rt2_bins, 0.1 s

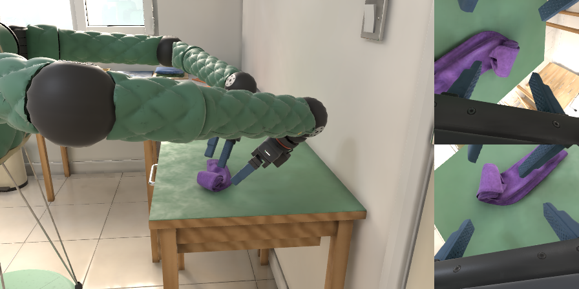R 805 -228 835, -58 33 -74, 49 87 0, 106. L 735 -175 847, -37 -53 -77, -43 -63 64, 73. Base. Camera 671 -1067 1220, 7 93 -35, 100 -8 0

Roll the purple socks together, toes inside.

0 129 127 128 128 128 128 9 128 128 128 130 130 130 86 128 128 128
